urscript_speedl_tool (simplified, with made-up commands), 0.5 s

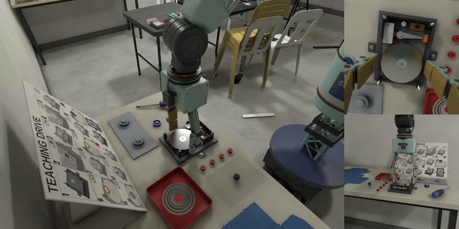R 23 534 466, 0 100 0, 55 0 -84, 109. Base. Camera 1360, -2 68 73, 100 3 0

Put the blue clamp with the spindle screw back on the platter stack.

speedl(in_tool([-0.020, -0.114, -0.090, 0.00, 0.00, 0.00]), a=5)
rq_move(156)
set_base([0.000, 0.000, 0.000])
